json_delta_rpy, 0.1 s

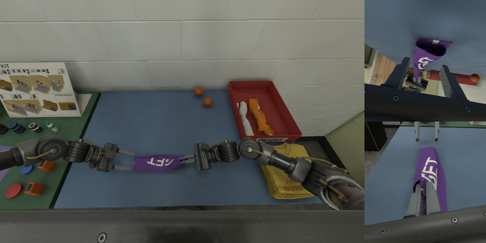R 370 1 865, -2 91 -41, 97 13 22, 6. L 367 235 858, 3 -80 -60, 100 0 5, 56. Base. Head 0 54. Camera 123 0 1509, 58 0 -81, 0 -100 0

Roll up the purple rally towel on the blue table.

{"left": {"position": {"x": 0.9, "y": -3.3, "z": -4.5}, "rotation": {"roll": 1.2, "pitch": 0.1, "yaw": 0.1}, "grip": 0.60}}
